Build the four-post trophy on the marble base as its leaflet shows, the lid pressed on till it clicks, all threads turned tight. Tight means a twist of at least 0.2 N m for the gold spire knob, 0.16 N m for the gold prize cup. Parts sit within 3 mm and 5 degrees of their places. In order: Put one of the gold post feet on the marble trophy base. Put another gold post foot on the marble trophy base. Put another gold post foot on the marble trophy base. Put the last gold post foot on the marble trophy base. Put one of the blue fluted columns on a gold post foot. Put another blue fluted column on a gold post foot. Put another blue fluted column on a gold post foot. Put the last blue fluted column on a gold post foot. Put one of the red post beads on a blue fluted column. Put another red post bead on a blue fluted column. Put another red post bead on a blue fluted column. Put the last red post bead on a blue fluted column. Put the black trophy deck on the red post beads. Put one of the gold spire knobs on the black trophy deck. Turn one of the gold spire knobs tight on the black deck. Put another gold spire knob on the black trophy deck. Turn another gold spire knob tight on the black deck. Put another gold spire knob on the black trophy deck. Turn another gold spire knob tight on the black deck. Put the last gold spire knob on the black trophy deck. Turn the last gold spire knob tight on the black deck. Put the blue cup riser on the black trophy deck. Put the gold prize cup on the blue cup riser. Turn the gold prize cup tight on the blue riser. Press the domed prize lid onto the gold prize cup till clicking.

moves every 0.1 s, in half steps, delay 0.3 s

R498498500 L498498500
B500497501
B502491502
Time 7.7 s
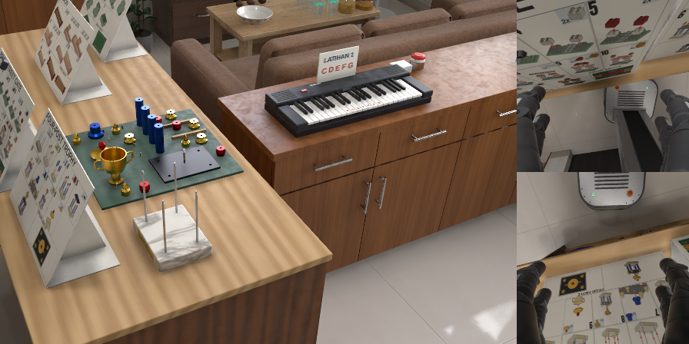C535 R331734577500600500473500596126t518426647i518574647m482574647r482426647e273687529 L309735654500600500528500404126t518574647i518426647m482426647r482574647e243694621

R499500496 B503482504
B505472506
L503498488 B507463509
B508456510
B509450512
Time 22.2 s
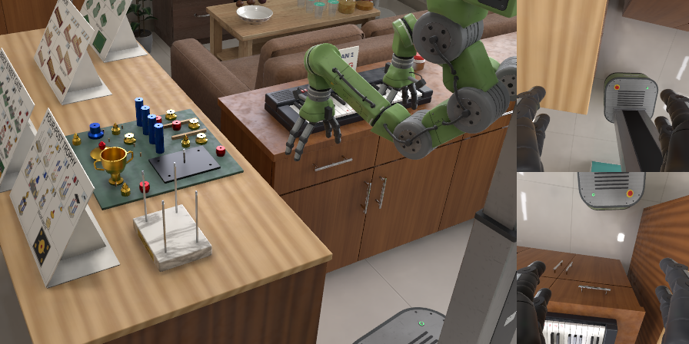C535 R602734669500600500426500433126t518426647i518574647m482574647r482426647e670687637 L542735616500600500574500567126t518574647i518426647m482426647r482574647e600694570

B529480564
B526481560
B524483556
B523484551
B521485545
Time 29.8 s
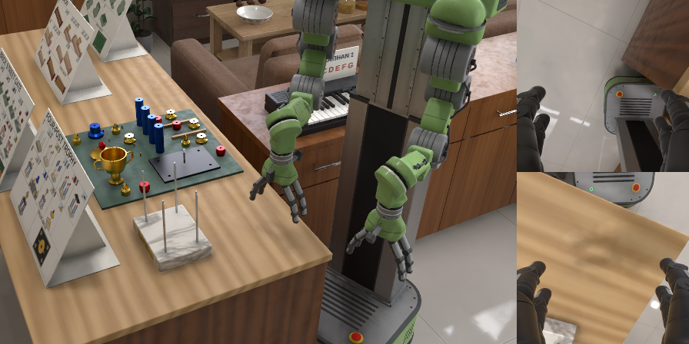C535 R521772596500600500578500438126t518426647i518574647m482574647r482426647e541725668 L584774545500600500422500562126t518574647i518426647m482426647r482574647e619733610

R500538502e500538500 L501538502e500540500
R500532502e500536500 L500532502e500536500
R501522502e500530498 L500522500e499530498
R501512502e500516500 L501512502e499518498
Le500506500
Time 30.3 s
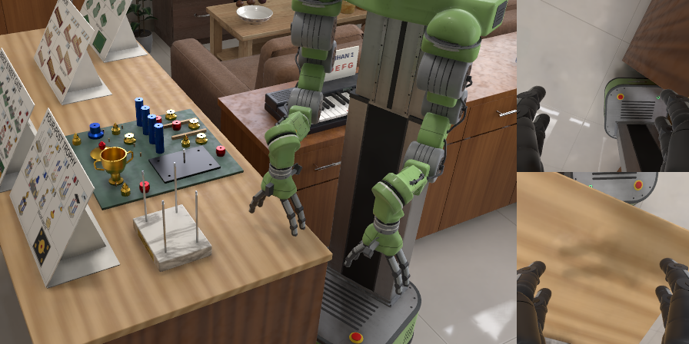C535 R521783595500600500578500438126t518426647i518574647m482574647r482426647e541736668 L584784545500600500422500562126t518574647i518426647m482426647r482574647e619744610

hold
hold
L500500500
hold
R485498501500502500500t500505500i500495500m500495500r500505500
R459494501502504499500t500511500i500489500m500489500r500511500
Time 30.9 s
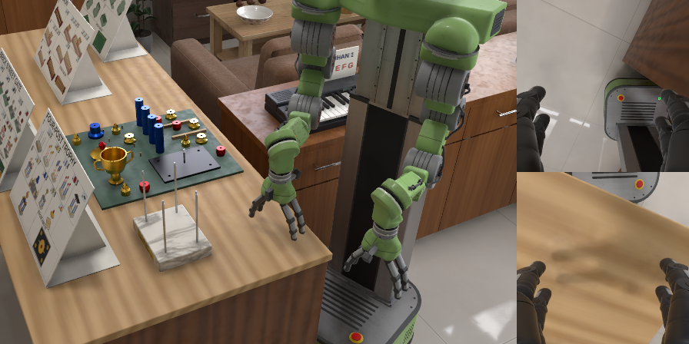C535 R521785596500600500578500438126t518426647i518574647m482574647r482426647e541738668 L584787546500600500422500562126t518574647i518426647m482426647r482574647e619746610

R430488502505506497500t500511500i500489500m500489500r500511500
R410484508507508497500t500510499i500489499m500489499r500511499
R400484516506510499500t500507500i500489500m500489500r500511500
R398482523504510501500t500505500i500489500m500489500r500511500
R402480533504508501500t500505500i500488500m500488500r500512500
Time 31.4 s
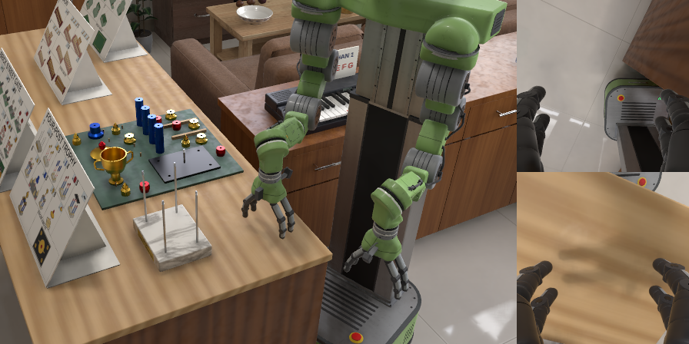C535 R510784596502600503576500435109t518437647i518563647m482563647r482438647e538735663 L584787545500600500422500562126t518574647i518426647m482426647r482574647e619746610

R405478539504508501500t500506500i500489500m500489500r500511500
R408480544501506502500t500508500i500489500m500489500r500511500
R410480551500506502500t500508500i500488500m500488500r500512500
R415480558500506502500t500509500i500488500m500488500r500512500
R418480563500506502500t500509500i500488500m500488500r500512500
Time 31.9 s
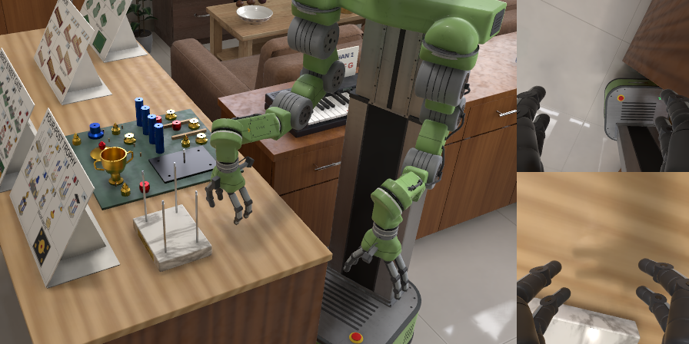C535 R483779604504600506570502429083t518447647i518546647m482546647r482454647e528730658 L584787545500600500422500562126t518574647i518426647m482426647r482574647e619746610

R421480566500506502500t500509500i500495500m500495500r500505500e466500506
R424478569497506503500t500510500i500495500m500495500r500505500
R427478573497504503500t500512500i500496500m500496500r500503500
R429478576497504503500t500504499i500492498m500492498r500508498
R433478577497504503500t500515496i500475492m500475492r500525492
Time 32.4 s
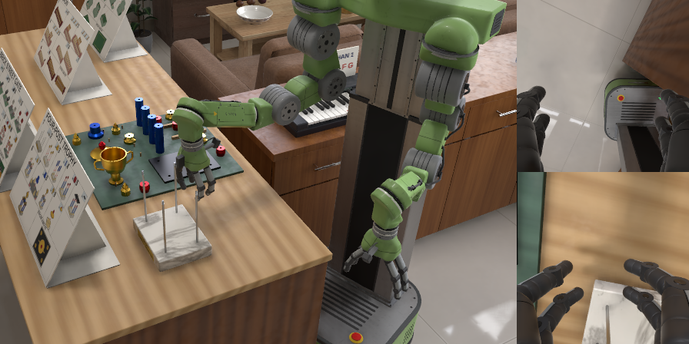C535 R459774620504600504566501425055t518461647i518531647m482532647r482469647e519728659 L584787545500600500422500562126t518574647i518426647m482426647r482574647e619747610

R436476580497504503500t500503500i500501500m500501500r500501500
R440476582497506503500t500511498i500490497m500490497r500510497
R443474585495506503500t500496502i500513504m500513504r500487504
R451470587495508505500r500491502
R462466592496508507500
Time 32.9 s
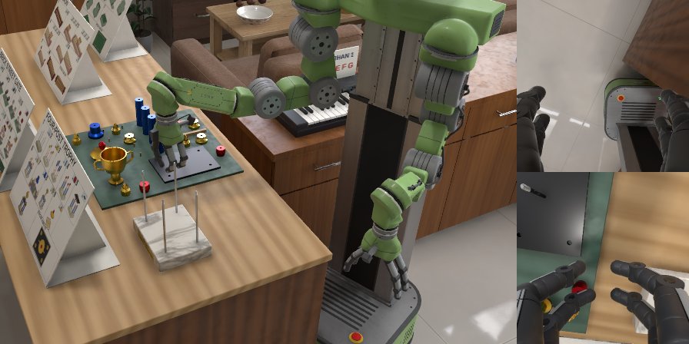C535 R440768641502600500563499422028t518475645i518518644m482518644r482482644e509724665 L584787545500600500422500562126t518574647i518426647m482426647r482574647e619746610

R482464594498508508500
R504462596496510509500
R519470597495512511500e527512535 Le500498500
R524484600498510510500e525522533 Le500496500
R521498602498508508500
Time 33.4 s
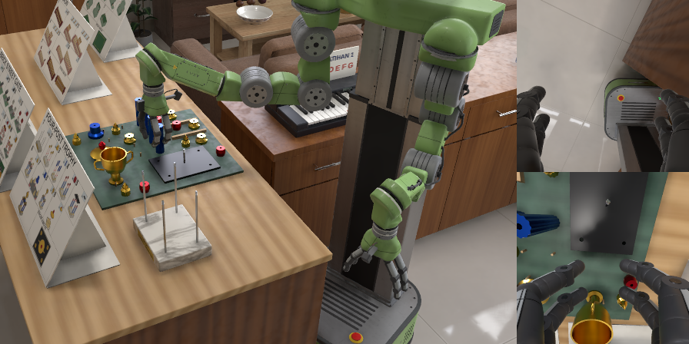C535 R430759666497600496557498418040t518472647i518528647m482528647r482473646e506720674 L583787545500600500422500562126t518574647i518426647m482426647r482574647e619746610

R515510602499508506500
R511520603499508506500
R509522603499508506500
R507524602499508504500
R507528602499506504500e498506534
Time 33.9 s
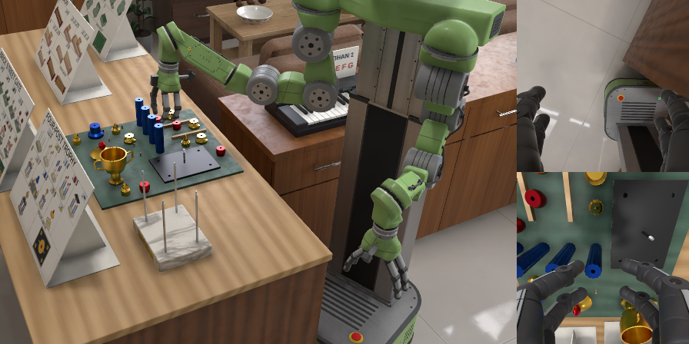C535 R434758694488599493550499413040t518472647i518528647m482528647r482472646e511725683 L584787545500600500422500562126t518574647i518426647m482426647r482574647e619746610

R505532600499506506500
R504534599499506506500
R502534599501506506500
R502534597501506504500
R502530587501506504500
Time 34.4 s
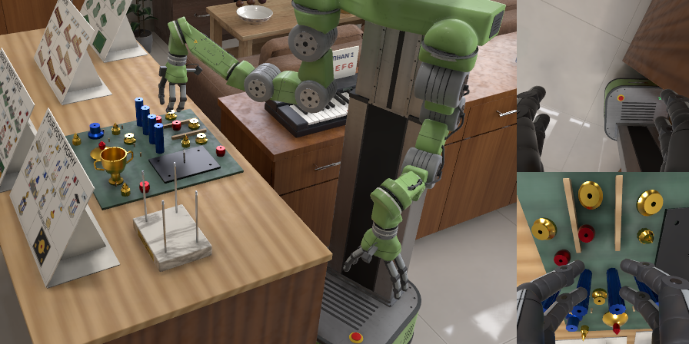C535 R435766722484598491544499410040t518472647i518528647m482528647r482472646e510728694 L584787545500600500422500562126t518574647i518426647m482426647r482574647e619746610

R503522568501504504500
R503512542
R503504515501502502500
hold
hold
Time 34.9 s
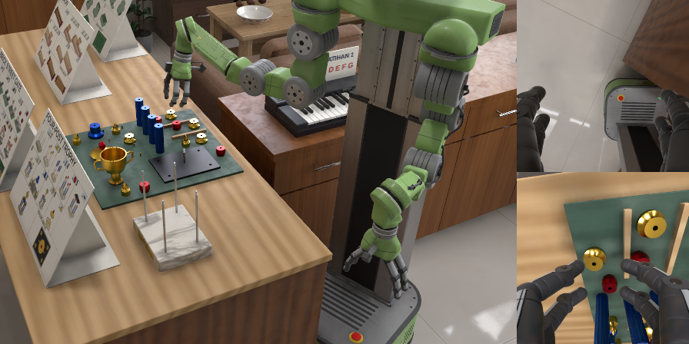C535 R435774745480598491540499409040t518472647i518528647m482528647r482472646e507729704 L583787546500600500422500562126t518574647i518426647m482426647r482574647e619746610

hold
hold
hold
hold
hold
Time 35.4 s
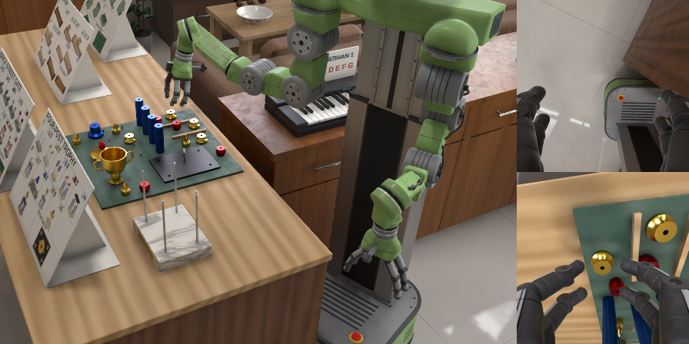C535 R435774746479597491540500408040t518472647i518528647m482528647r482472646e507729704 L584787545500600500422500562126t518574647i518426647m482426647r482574647e619746610

R504520501
R504540501t500502500i500498500m500498500r500502500
R504548501t500504499i500494498m500494498r500505499
R502544500t500502500i500498500m500498500r500502500
R502536500
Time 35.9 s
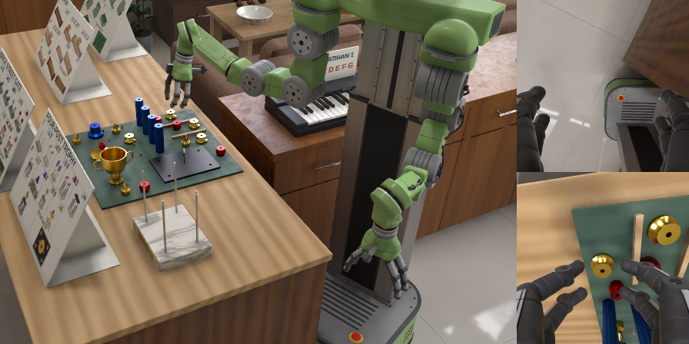C535 R435779746479597491540500408040t518472647i518528647m482528647r482472646e507731704 L584787546500600500422500562126t518574647i518426647m482426647r482574647e619746610

R502524500
R502512500
Rr500499500
R502498499
Rt500503500i500497500m500497500r500502500
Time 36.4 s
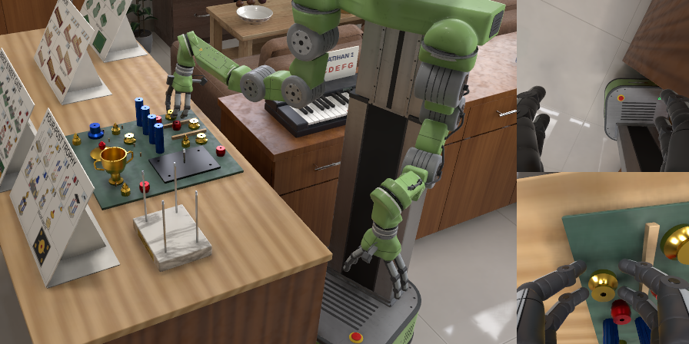C535 R435788746479597491540500408036t518474647i518526647m482526647r482475646e508735703 L584787546500600500422500562126t518574647i518426647m482426647r482574647e619746610

Rt500505500i500494500m500494500r500504500
Rt500505500
R502498500t500505500i500494500m500494500r500504500
Rt500504500r500504500
Rr500504500
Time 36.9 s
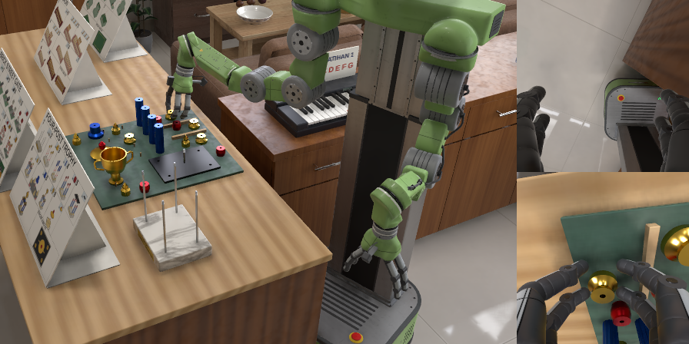C535 R435788746479597491540500408027t518479647i518522647m482522647r482477646e508735703 L583787546500600500422500562126t518574647i518426647m482426647r482574647e619746610

Rt500502499i500495498m500495498r500504499
Rt500506497i500489495m500488495r500511496
Rt500500501i500501500m500498499r500504500
Rt500498501i500503501m500499500
Rr500504500
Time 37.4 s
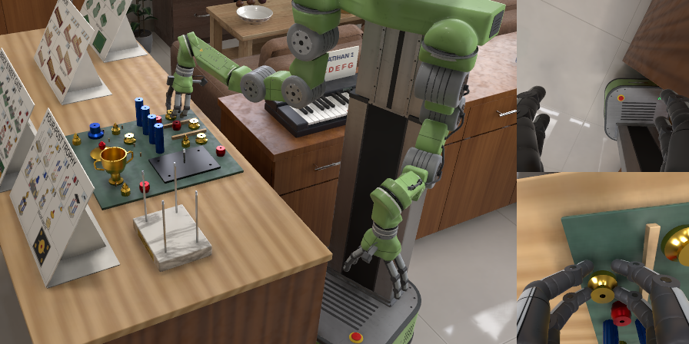C535 R435788746479597491540500408014t518484645i518514645m482518646r482480646e508735703 L584787546500600500422500562126t518574647i518426647m482426647r482574647e619746610

Rt500499500r500505499
Ri500501501m500497500r500505499
Rm500496499r500505499
Rr500505499
R502494499m500495499r500506499
R502476499
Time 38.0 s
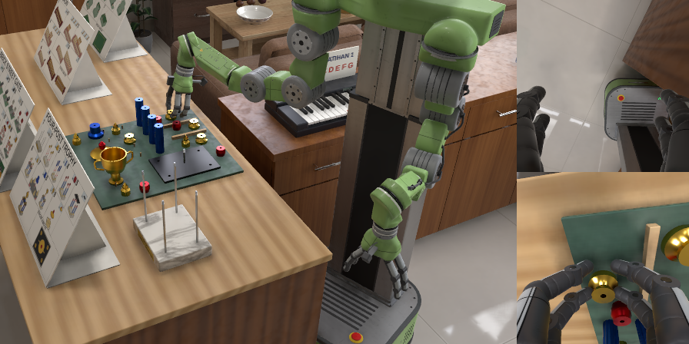C535 R435788746479597491540500408019t518482646i518517646m482520647r482481647e508735703 L584787546500600500422500562126t518574647i518426647m482426647r482574647e619746610

R500454500500498500500m500494499
R497434493500496500500m500493498r500506498
R494420482500490498500
R483422457500486498500m500492498
R470430434500484498500
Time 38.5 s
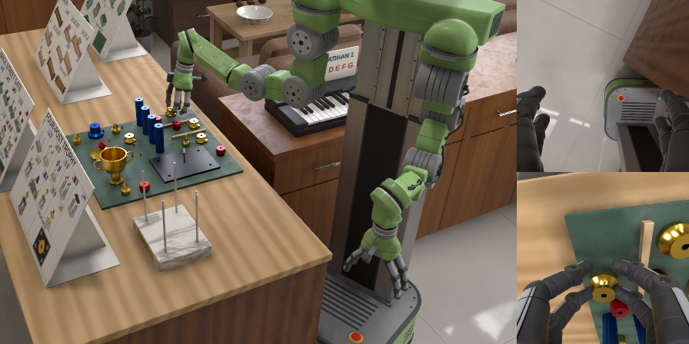C535 R435781746479597491541500409019t518482646i518517647m482520648r482481648e507732704 L583787546500600500422500562126t518574647i518426647m482426647r482574647e619746610

R462442415500482498500m500492497r500507497
R460452408500480498500m500492497
R460456408500480498500m500491497
R460456408500482498500
R462456407500482500500m500491497r500508497
